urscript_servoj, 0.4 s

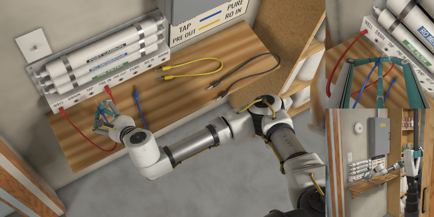R joints 58 24 -92 110 0 -79 170, 652 57 885, 81 11 -57, 21 -97 10, 10, tips 0 -13 199, 7 4 197, -10 8 199. Torso joints 355. Base. Camera 61 162 2092, 37 -21 -90, -49 -87 0
servoj([1.0157, 0.4158, -1.5997, 1.9133, 0.0080, -1.3843, 2.9666])
rq_move(241)
set_thumb([0.000, -0.013, 0.199])
set_index([0.007, 0.004, 0.197])
set_middle([-0.010, 0.008, 0.199])
set_torso([0.355])
set_base([0.000, 0.000, 0.0000])

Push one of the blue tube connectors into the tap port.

servoj([1.0152, 0.4150, -1.5998, 1.9122, 0.0066, -1.3832, 2.9664])
rq_move(255)
set_thumb([0.000, -0.008, 0.197])
set_index([0.003, 0.003, 0.196])
set_middle([-0.003, 0.001, 0.196])
